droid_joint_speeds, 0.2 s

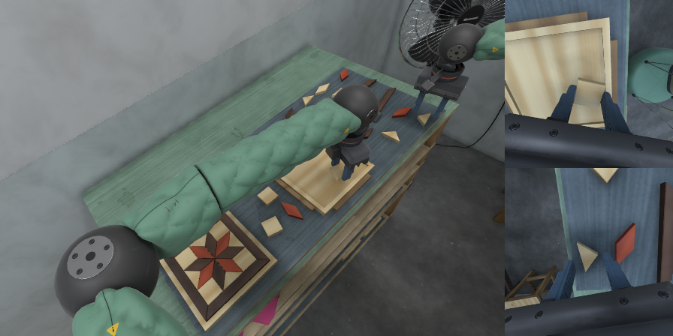R joints 30 106 -45 114 -84 71 -84, 510 -706 58, 0 0 -100, 99 12 0, 45. L joints 93 -5 -95 94 -88 84 -14, 572 -348 80, 0 0 -100, -92 40 0, 40. Torso joints 583. Camera 381 62 668, 50 -35 -79, -70 -70 -13

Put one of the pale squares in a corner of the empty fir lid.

[0.00, 0.00, 0.00, 0.00, 0.00, 0.00, 0.00, 0.59, 0.01, 0.25, -0.02, 0.20, -0.01, -0.02, 0.61, 0.72, 0.000]
